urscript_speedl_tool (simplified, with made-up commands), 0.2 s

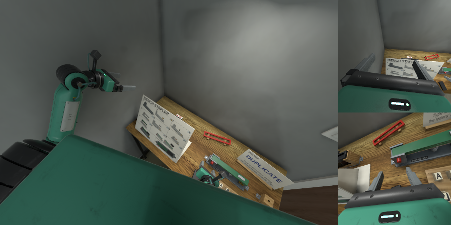R 226 748 159, 32 69 65, 76 23 -61, 66. L -213 362 462, 53 57 63, 73 9 -68, 110. Base. Camera 836, 0 80 60, 100 0 0

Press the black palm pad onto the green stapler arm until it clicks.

right: speedl(in_tool([-0.113, -0.025, -0.046, -0.17, -0.52, -0.41]), a=5)
right: rq_move(102)
left: speedl(in_tool([-0.001, -0.002, 0.000, 0.00, 0.00, 0.00]), a=5)
left: rq_move(0)
set_base([0.000, 0.000, 0.00])
